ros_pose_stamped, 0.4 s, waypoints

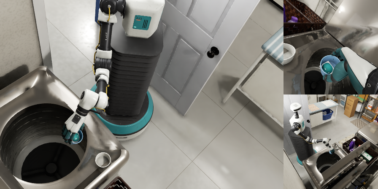R 643 -301 110, 20 -6 -98, 82 -53 20, 69, tips 15 6 125, 21 90 125, 4 89 125, -13 84 122, -27 86 109. Camera 1256 -222 1641, -50 15 -86, 0 99 17
pose: {position: {x: 0.6426, y: -0.3013, z: 0.1101}, orientation: {x: 0.872, y: 0.477, z: 0.076, w: 0.076}}
gripper: {position: 0.0688}
thumb: {thumb_x: 0.0151, thumb_y: 0.0057, thumb_z: 0.1245}
index: {index_x: 0.0206, index_y: 0.0898, index_z: 0.1254}
middle: {middle_x: 0.0039, middle_y: 0.0891, middle_z: 0.1252}
ring: {ring_x: -0.0127, ring_y: 0.0840, ring_z: 0.1219}
little: {little_x: -0.0275, little_y: 0.0864, little_z: 0.1090}

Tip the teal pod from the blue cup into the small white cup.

pose: {position: {x: 0.6897, y: -0.2487, z: 0.1048}, orientation: {x: 0.805, y: 0.583, z: -0.002, w: 0.111}}
gripper: {position: 0.0536}
thumb: {thumb_x: 0.0161, thumb_y: 0.0307, thumb_z: 0.1218}
index: {index_x: 0.0203, index_y: 0.0775, index_z: 0.1255}
middle: {middle_x: 0.0041, middle_y: 0.0791, middle_z: 0.1242}
ring: {ring_x: -0.0125, ring_y: 0.0818, ring_z: 0.1218}
little: {little_x: -0.0275, little_y: 0.0873, little_z: 0.1090}
